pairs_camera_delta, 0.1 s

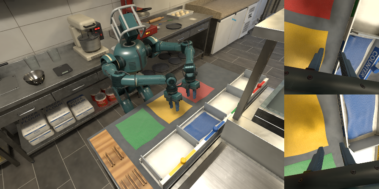R 209 86 1017, 21 83 51, 61 30 -74, 40. L 341 9 1090, 21 83 52, 60 30 -74, 40. Base. Camera 876, -9 -75 -65

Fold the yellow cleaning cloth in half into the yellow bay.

R: position x=-22 y=-15 z=+21 rotation rx=+2.6 ry=-1.8 rz=+1.7 | L: position x=-21 y=-15 z=+21 rotation rx=+2.6 ry=-1.8 rz=+1.7 | base forward=+0 left=+0 turn_left=+0.0
